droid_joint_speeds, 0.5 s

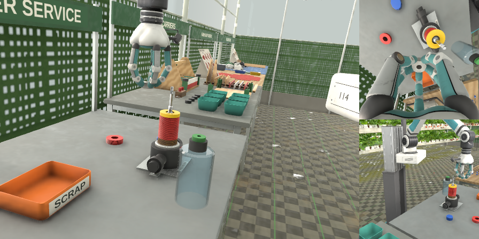R joints 35 34 92 0 55 -109, 535 -332 235, -1 1 -100, 27 96 0, 26, tips 0 -20 146, 19 -7 146, 12 17 146, -13 18 146, -20 -6 146. Torso joints 716. Base. Camera 545 454 353, -13 -96 -27, -99 11 9

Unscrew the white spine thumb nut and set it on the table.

[-0.06, 0.43, -0.36, -0.01, -0.08, 1.97, 0.93, 0.000, 0.000, 0.000, 0.000, 0.000, 0.000, 0.000, 0.000, 0.000, 0.000, 0.000, 0.000, 0.000, 0.000, 0.000, 0.000, 0.000, 0.000, 0.000]
